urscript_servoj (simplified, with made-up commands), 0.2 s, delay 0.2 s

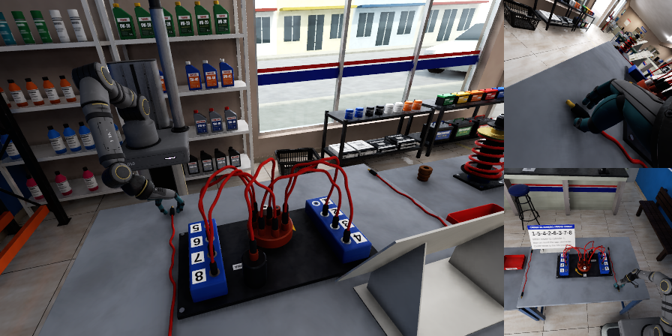R joints 13 50 16 98 -143 -48 59, 440 114 18, -10 4 -99, -5 100 4, 28, tips 13 19 104, 17 59 105, 4 60 105. Torso joints 572. Base. Camera 1149 250 531, -86 19 -48, 24 97 -5
servoj([0.2305, 0.8730, 0.2838, 1.7130, -2.5033, -0.8420, 1.0330])
rq_move(165)
set_thumb([0.013, 0.019, 0.104])
set_index([0.017, 0.059, 0.105])
set_middle([0.004, 0.060, 0.105])
set_torso([0.572])
set_base([0.000, 0.000, 0.0000])

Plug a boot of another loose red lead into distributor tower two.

servoj([0.2306, 0.8825, 0.2819, 1.7244, -2.4960, -0.8271, 1.0164])
rq_move(172)
set_thumb([0.013, 0.020, 0.104])
set_index([0.017, 0.058, 0.105])
set_middle([0.003, 0.058, 0.105])
